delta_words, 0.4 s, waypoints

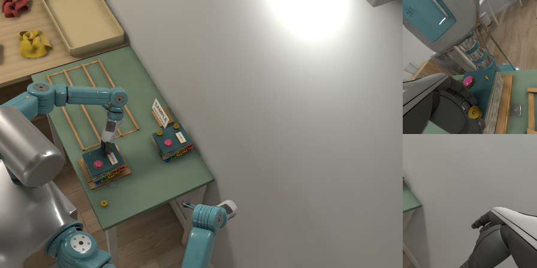R 227 1331 581, 0 100 0, 77 0 64, 72, tips 15 -12 123, 16 106 124, 6 44 74. L -181 1581 990, 0 100 0, 17 0 99, 27, tips 18 -25 125, 23 -68 125, 6 -66 125. Base. Camera 1665, 10 82 56, 99 -12 0

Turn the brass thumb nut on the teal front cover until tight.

R right 0 close 1t500500500i500500500m500500500 L right 1 up 2 away 1 ccw 36 close 1t500500500i501500500m500498500 B500500500
